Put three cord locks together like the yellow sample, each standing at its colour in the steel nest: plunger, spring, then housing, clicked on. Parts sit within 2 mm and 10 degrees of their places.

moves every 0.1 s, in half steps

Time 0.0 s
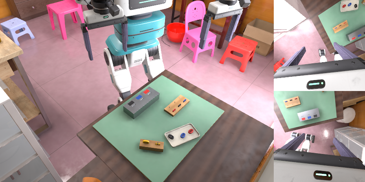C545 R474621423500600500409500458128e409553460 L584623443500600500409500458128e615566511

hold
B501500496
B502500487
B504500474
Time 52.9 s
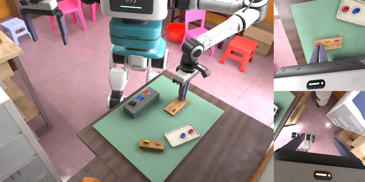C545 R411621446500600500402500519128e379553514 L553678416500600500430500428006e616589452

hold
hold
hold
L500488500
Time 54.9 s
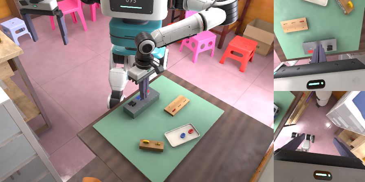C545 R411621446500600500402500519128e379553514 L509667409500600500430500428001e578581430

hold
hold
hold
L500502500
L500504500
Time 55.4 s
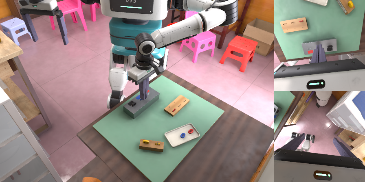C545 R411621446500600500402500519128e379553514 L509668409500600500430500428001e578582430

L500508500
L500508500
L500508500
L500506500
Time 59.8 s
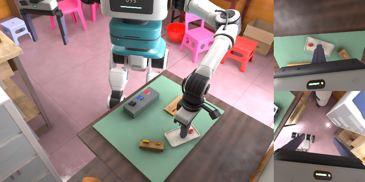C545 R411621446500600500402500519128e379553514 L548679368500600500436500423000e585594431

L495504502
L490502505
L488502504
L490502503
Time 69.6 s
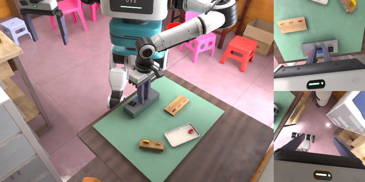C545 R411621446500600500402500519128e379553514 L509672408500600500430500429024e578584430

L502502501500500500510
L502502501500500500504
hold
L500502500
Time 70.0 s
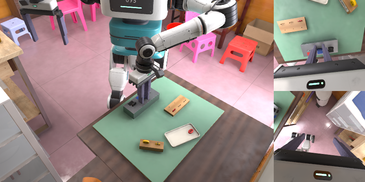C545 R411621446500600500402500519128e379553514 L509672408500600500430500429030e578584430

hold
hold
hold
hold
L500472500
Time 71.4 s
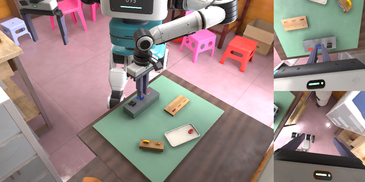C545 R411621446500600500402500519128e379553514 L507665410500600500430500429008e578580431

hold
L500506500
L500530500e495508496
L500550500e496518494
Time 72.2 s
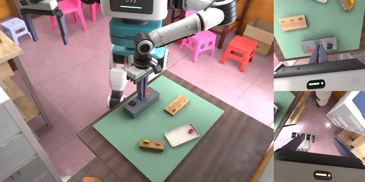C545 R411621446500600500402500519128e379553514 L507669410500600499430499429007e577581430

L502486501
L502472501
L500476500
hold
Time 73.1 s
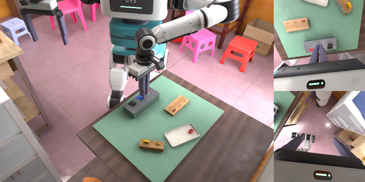C545 R411621446500600500402500519128e379553514 L510664409500600500430500429007e579580431

L557504482
L578510476
L588516471e564510524
L591522470e559514525
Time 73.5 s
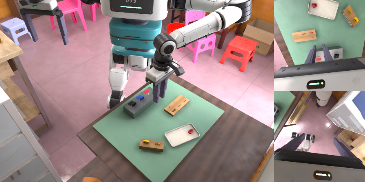C545 R411621446500600500402500519128e379553514 L528667404500600500430499429028e592582435

L588524473e553516525
L573528479e542516521
L552530484
L529526491
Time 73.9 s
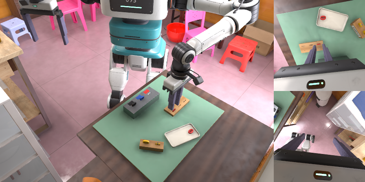C545 R411621446500600500402500519128e379553514 L542673399500600500430500429028e602585440

L510520495
L501512498
L499508502
L499506502
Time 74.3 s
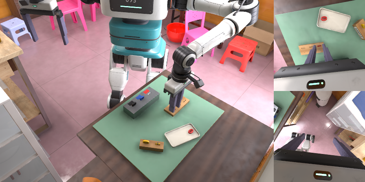C545 R411621446500600500402500519128e379553514 L542675399500600500430500429028e602587440

L500504500
hold
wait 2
L498504499
L498508499
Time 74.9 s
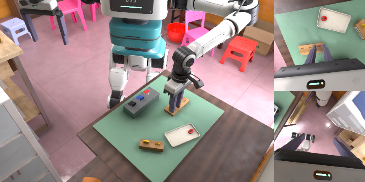C545 R411621446500600500402500519128e379553514 L542676399500600500430500429028e602587440

L500510500
L500510500
L500508500
hold
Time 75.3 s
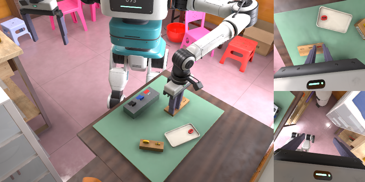C545 R411621446500600500402500519128e379553514 L542678399500600500430500429028e602588439

hold
L500502500502500501483
hold
L500500500
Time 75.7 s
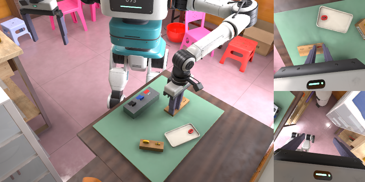C545 R411621446500600500402500519128e379553514 L542678399500600500430500429025e601588439

hold
hold
hold
L500500500498500499492
hold
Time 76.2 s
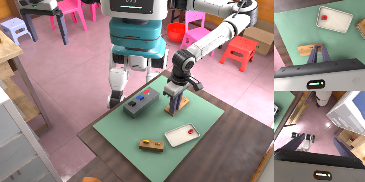C545 R411621446500600500402500519128e379553514 L542678399500600500430500429018e601588439

L502500501500500500500
hold
L500500500
L500498500
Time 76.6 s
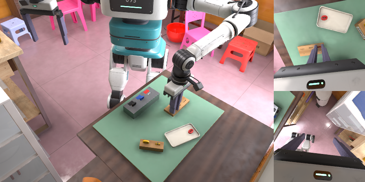C545 R411621446500600500402500519128e379553514 L542678399500600500430500429018e602588440

L500488500
L497476501
L486464510
L471456522
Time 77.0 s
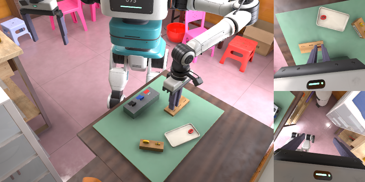C545 R411621446500600500402500519128e379553514 L540672401500600500430500429018e602586440

L451458538
L431466553e467472486
L423476558e456474481
L425486559e454482480
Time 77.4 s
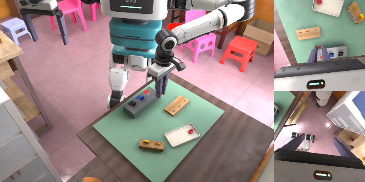C545 R411621446500600500402500519128e379553514 L527666410500600499430500429018e595581437

L436500550e458492481
L449512537e465500484
L471518522e476504490
L489520509
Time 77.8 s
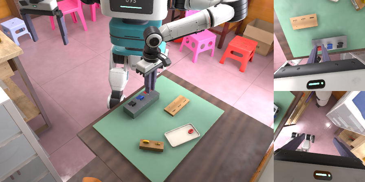C545 R411621446500600500402500519128e379553514 L516668419500600500430500429018e587580434

L497516501
L500510500
L500506500
hold
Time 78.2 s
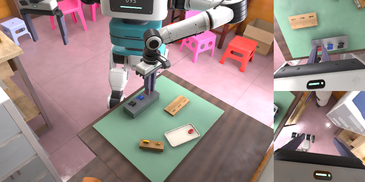C545 R411621446500600500402500519128e379553514 L516670419500600500430500429018e587581433

hold
hold
L500502500
L500504500
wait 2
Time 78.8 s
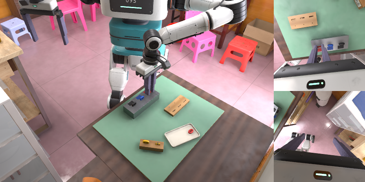C545 R411621446500600500402500519128e379553514 L516670419500600500430500429018e587581433

hold
L500502500
L499502502
L501504503
L500506500
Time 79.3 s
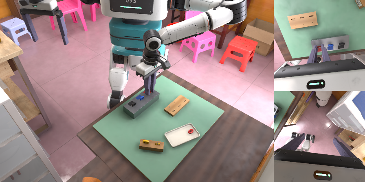C545 R411621446500600500402500519128e379553514 L516671420500600500430500429018e587581433

hold
L500504500
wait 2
L500500500500500500510
L500500500500500500507
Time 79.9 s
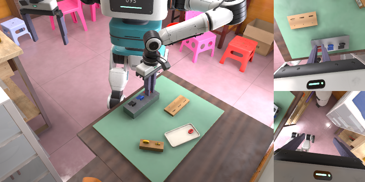C545 R411621446500600500402500519128e379553514 L516672419500600500430500429018e587582433

hold
hold
hold
hold
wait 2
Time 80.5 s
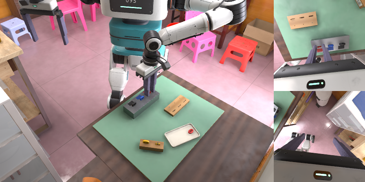C545 R411621446500600500402500519128e379553514 L516672419500600500430500429025e587582433

L500486500
L505472498500500500489
L520468486
L539472471
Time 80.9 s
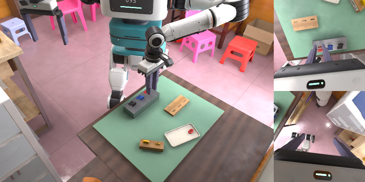C545 R411621446500600500402500519128e379553514 L519666417500600500430500429025e589580434

L562488454
L580508441
L580526441e540516518
L566536449
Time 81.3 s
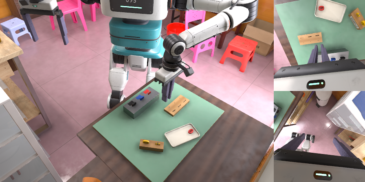C545 R411621446500600500402500519128e379553514 L535669405500600500430500429014e599583439

L543536468
L520532486
L506522496
L500512500
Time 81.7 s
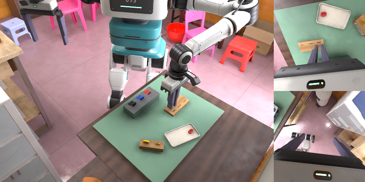C545 R411621446500600500402500519128e379553514 L540675402500600500430500429014e601586440

L498508499
hold
L500502500
hold
hold
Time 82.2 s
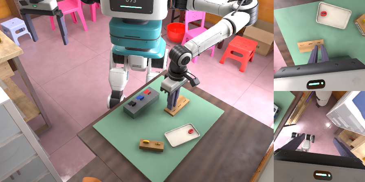C545 R411621446500600500402500519128e379553514 L539676402500600500430500429014e601587439

hold
L500502500
L500506500
L500508500
L498510499
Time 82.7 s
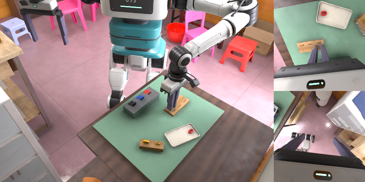C545 R411621446500600500402500519128e379553514 L539677402500600500430500429014e601587439

hold
L500504500
L502502501500502500496
hold
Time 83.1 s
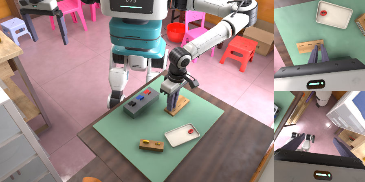C545 R411621446500600500402500519128e379553514 L539678402500600500429500429014e601588439

L499500502500500500496
hold
L500500500500500500497
hold
hold
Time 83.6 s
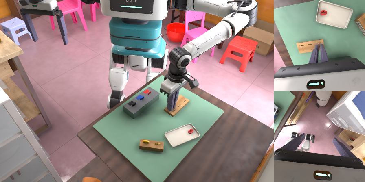C545 R411621446500600500402500519128e379553514 L539678402500600500429500429010e601588439

hold
L500500500500500500497
hold
hold
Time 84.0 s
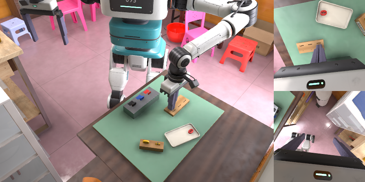C545 R411621446500600500402500519128e379553514 L539678402500600500429500429001e601588439

L500488500
L497472501
L483456511500500500505
L467448522
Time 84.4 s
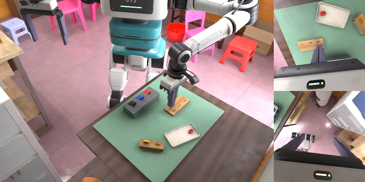C545 R411621446500600500402500519128e379553514 L539674402500600500430500429001e601585440

L444454540e472470490
L427466553e459470484
L426482555e454480480
L438494546502498501500e460490482
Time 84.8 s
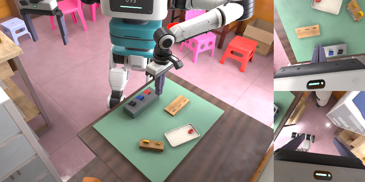C545 R411621446500600500402500519128e379553514 L524665413500600499429500429001e593580436

L460506531e470496488
L480512514e484502492
L492512506
L497510501
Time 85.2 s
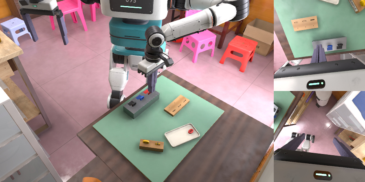C545 R411621446500600500402500519128e379553514 L518666418500600500430500428001e588579434

L500508500
hold
L500502500
hold
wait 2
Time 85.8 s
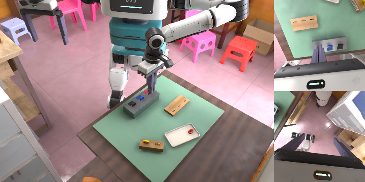C545 R411621446500600500402500519128e379553514 L518668418500600500430500428001e588580434

L501502498
L501504498
L502506501
L500508500
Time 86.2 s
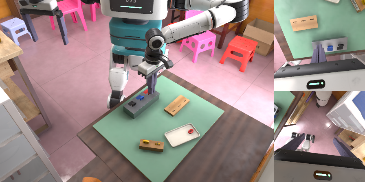C545 R411621446500600500402500519128e379553514 L518669418500600500430500429001e588580434

L500508500
L500506500
hold
hold
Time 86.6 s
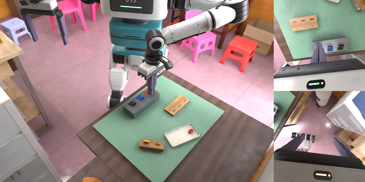C545 R411621446500600500402500519128e379553514 L518669418500600500430500429001e588581434

L500502500500500500512
hold
hold
hold
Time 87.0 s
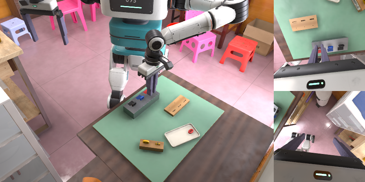C545 R411621446500600500402500519128e379553514 L518670418500600500430500429013e588581434

hold
L500500500
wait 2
L500490500
L503478499500496500500
L513476486500476500500
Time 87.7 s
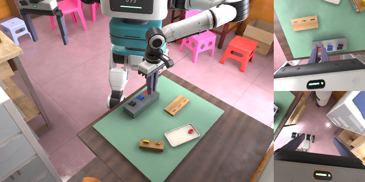C545 R411621446500600500402500519128e379553514 L518667417500600500433500426013e589580434

L525480470500454500487
L533488459500436500500
L538496456500424500500
L538500458500420500500e514494509
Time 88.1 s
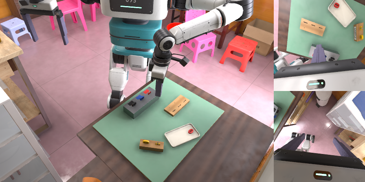C545 R411621446500600500402500519128e379553514 L526665408499600501478500402000e593580436

L534502461498420499500
L529504464498420499500
L529504465500420500500
L528504467500418500500
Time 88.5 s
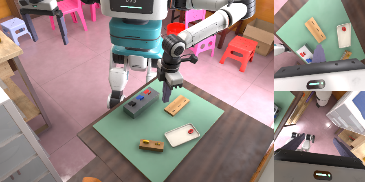C545 R411621446500600500402500519128e379553514 L533665400499600500539500408000e595579438

L528506467500418500500e501496503
L528506467500420500500
L528504467500420500500
L528504467499420497500
